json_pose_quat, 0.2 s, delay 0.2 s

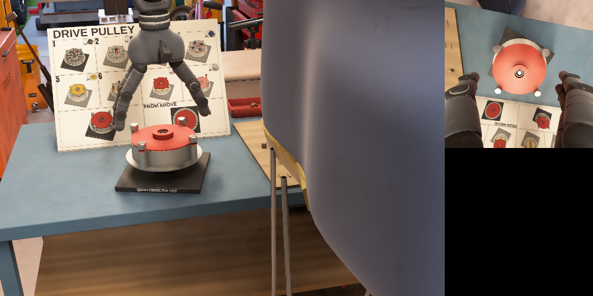R 599 227 141, 0 -1 -100, 0 100 -1, 152, tips 0 -92 177, 15 90 178, -15 90 178. Camera -428 410 534, 87 -26 -42, -30 -95 -2
{"arm": {"position": [0.599, 0.227, 0.141], "rotation": [0.000, -0.001, 1.000, -0.003], "gripper": 0.152, "thumb": [0.000, -0.092, 0.177], "index": [0.015, 0.090, 0.178], "middle": [-0.015, 0.090, 0.178]}}

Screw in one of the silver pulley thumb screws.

{"arm": {"position": [0.603, 0.221, 0.145], "rotation": [-0.004, -0.204, 0.979, -0.002], "gripper": 0.125, "thumb": [0.000, -0.075, 0.177], "index": [0.015, 0.070, 0.178], "middle": [-0.015, 0.070, 0.178]}}
